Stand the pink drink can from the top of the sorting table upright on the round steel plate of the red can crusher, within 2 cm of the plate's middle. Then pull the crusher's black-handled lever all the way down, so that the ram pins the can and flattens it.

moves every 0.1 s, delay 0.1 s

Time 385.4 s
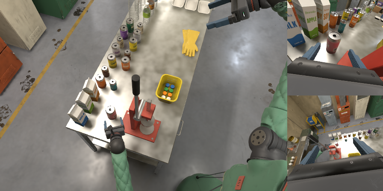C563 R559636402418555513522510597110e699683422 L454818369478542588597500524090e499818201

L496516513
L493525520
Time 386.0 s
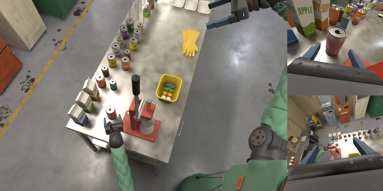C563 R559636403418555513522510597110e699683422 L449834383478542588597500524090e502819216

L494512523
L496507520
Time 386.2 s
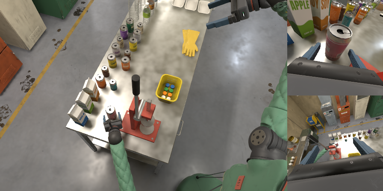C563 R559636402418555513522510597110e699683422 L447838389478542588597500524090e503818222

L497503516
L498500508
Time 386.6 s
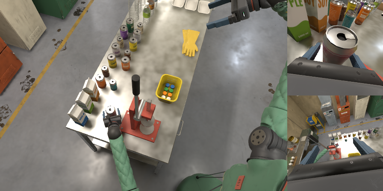C563 R559636402418555513522510597110e699683422 L445840395478542588597500524090e503816228

L501498498500500500497
R501498498 L501498499
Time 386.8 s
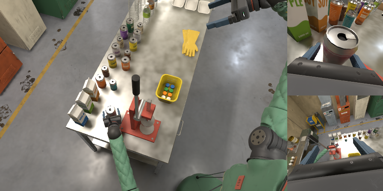C563 R559636402418555513522510597110e699683422 L446840395478542588597500524090e503816228

hold
L502498499500500500497
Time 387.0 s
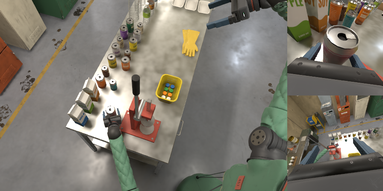C563 R559636402418555513522510597110e699683422 L446840395478542588597500524087e503816228

hold
L501498499500500500497
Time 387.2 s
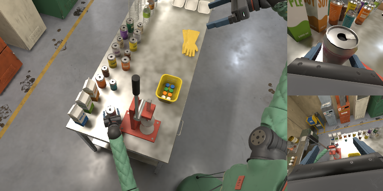C563 R559636402418555513522510597110e699683422 L446840395478542588597500524084e503816228

hold
L501498499500500500497
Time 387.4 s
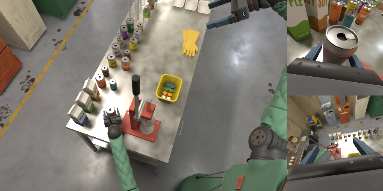C563 R559636402418555513522510597110e699683422 L446840395478543588597500524081e503816228

hold
L501498498500500501497
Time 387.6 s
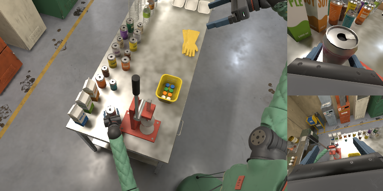C563 R559636402418555513522510597110e699683422 L446840395478543588597500524078e503816228

hold
L501498499500500500497
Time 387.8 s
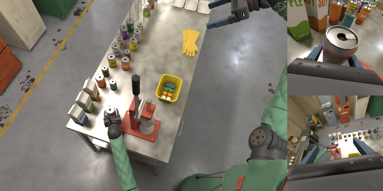C563 R559636402418555513522510597110e699683422 L446840395478543588597501524075e503816228

hold
L501498499501500500497
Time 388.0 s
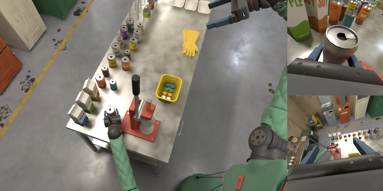C563 R559636402418555513522510597110e699683422 L446840395478543588597500524072e503816228

hold
L501498498500500500497
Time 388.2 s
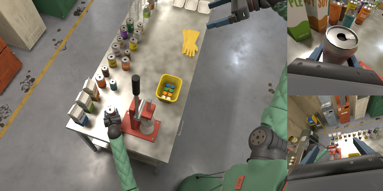C563 R559636402418555513522510597110e699683422 L446840395478542588597500524069e503816228

hold
L501498499500500500497
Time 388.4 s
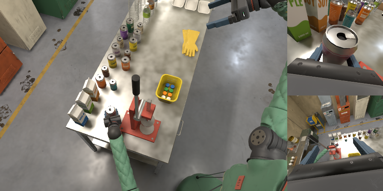C563 R559636402418555513522510597110e699683422 L446840395478542588597500524066e503816228

hold
L501498499500500500497
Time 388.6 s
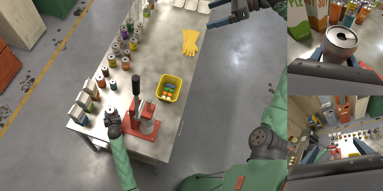C563 R559636402418555513522510597110e699683422 L446840395478542588597500524064e503816228

hold
L501498499500500500497
L501497499500500500497
L501491499500500500497
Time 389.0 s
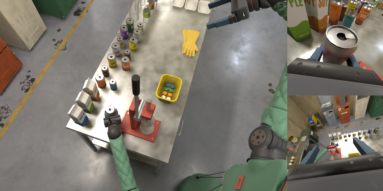C563 R559636402418555513522510597110e699683422 L446840395478543588597500524064e503816228

L501484499
L501482498500500500497
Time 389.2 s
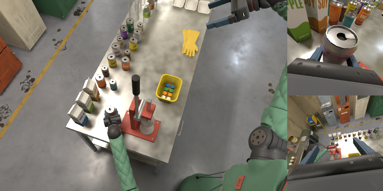C563 R559636402418555513522510597110e699683422 L446837395478543588597500524064e502815228

L501484498
L501490499
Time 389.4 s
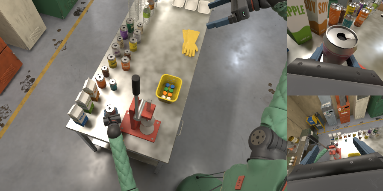C563 R559636402418555513522510597110e699683422 L446834395478543588597500524064e502815227

L501495499
hold
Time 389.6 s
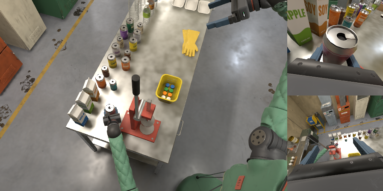C563 R559636402418555513522510597110e699683422 L446833395478543588597500524064e502814227

hold
L508498495501502500500
L516498489501505500500
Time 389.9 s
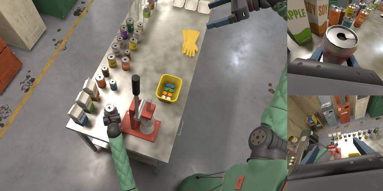C563 R559636402418555513522510597110e699683422 L446833395478543588597500524064e501815226

L521498479501506500500e494500479
L523497471500506500500
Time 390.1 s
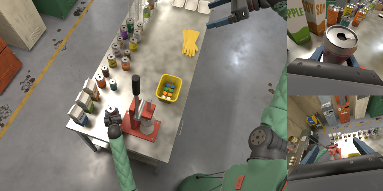C563 R559636402418555513522510597110e699683422 L450833392482542589598500520064e500815221

L524499465500506500500
L523499463500506500500
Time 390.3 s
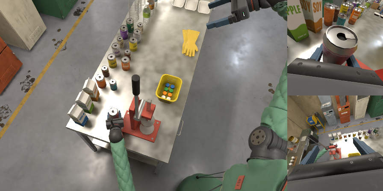C563 R559636402418555513522510597110e699683422 L455833385486542590599500516064e500817212

L522499461500505500500
L521499461500505500500
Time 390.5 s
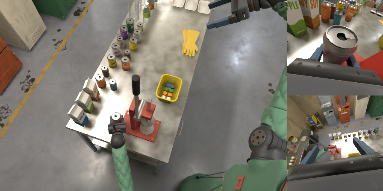C563 R559635402418555513522510597110e699683422 L459833376489542590599500512064e500818203

L523499461500505500500
L525498462501505500500
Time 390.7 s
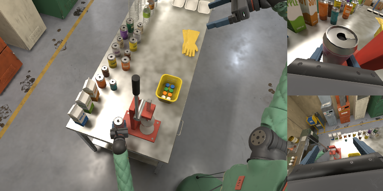C563 R559636402418555513522510597110e699683422 L464833368492542590600500508064e500819194

L529499465501506500500
L532499469500506500500e501498470
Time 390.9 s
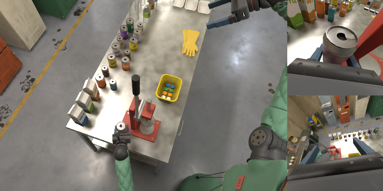C563 R559636402418555513522510597110e699683422 L470833360495542591600500505064e501820185

L536499475500506499500
L541499482500507499500
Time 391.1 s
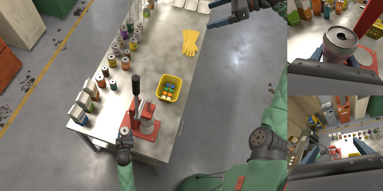C563 R559635402418555513522510597110e698683422 L477833353499542591600501501064e502820178

L543499494500508500500
L543498506500507500500
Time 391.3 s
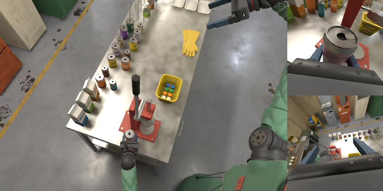C563 R559635402418555513522510597110e698683422 L486833350504542591600500495064e503821176

L539498518500506500500
L534499526500506500500
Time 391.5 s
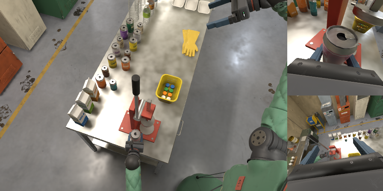C563 R559636402418555513522510597110e698683422 L495833353509542590600500491064e504823180

L528499531500505500500e497501535
L523498532500504500500
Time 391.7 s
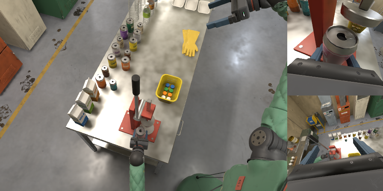C563 R559636402418555513522510597110e698683422 L502833360513542590599500486064e504823187

L517497527500503500500
L513499520500502500500
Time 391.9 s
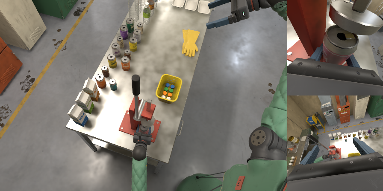C563 R559636403418555513522510597110e698683422 L507833367515542590599500483064e504824193

L508502511500502500500
L505505505500501500522
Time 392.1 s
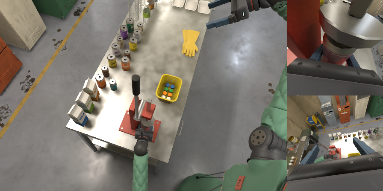C563 R559636403418555513522510597110e698683422 L509833371516542589598500482064e504824197

hold
L501500500
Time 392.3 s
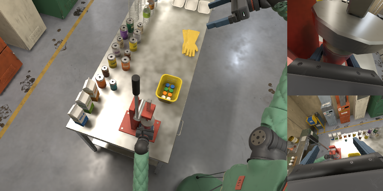C563 R559636402418555513522510597110e698683422 L510835372517542589598500481068e504824197

hold
hold
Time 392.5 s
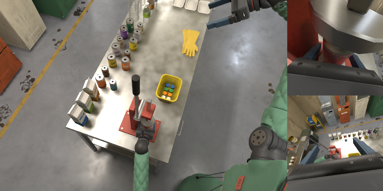C563 R559636402418555513522510597110e699683422 L509835372517542589598500481086e504824197

hold
hold
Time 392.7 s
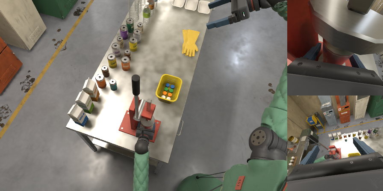C563 R559636402418555513522510597110e698683422 L509835372517542589598500481086e504824198

hold
L499497488
L496495477
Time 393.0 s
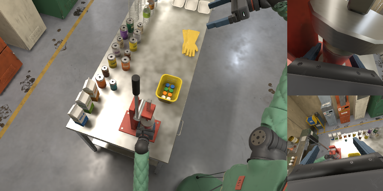C563 R559636402418555513522510597110e698683422 L509835372517542589598500481086e504824196

L492491465499500501500
L490485457497501501500
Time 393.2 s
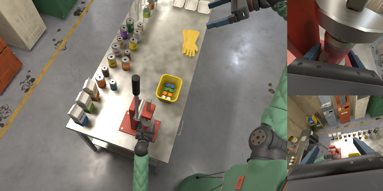C563 R559636402418555513522510597110e698683422 L508834366516543589598500482086e503823189

L487477456493501501500e482475469
L486469461490501501500e477467477
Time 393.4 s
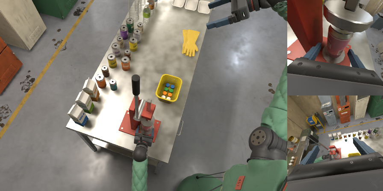C563 R559635402418555513522510597110e699683422 L505830356517546587598500481086e500818181

L485462471488502502500e472460491
L484456480486502503500
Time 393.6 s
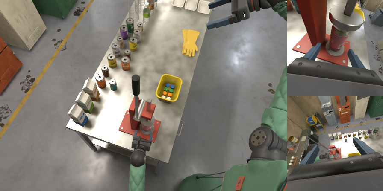C563 R559635402418555513522510597110e699683422 L502823348516553583598500481086e494810177

L484452488485502503500
L485449494485502503497
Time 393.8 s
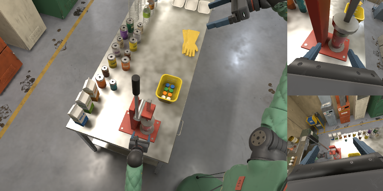C563 R559636402418555513522510597110e698683422 L498814345516562577598500479086e488800179

L487447497487502503500
L489447497490503502497
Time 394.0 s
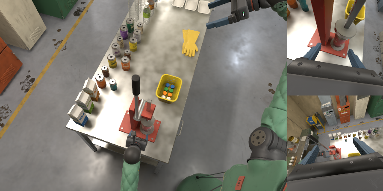C563 R558636403418555513522510597110e698683422 L495803344516570570598500478083e482789183

L492446497493503501500
L494444498497502501500
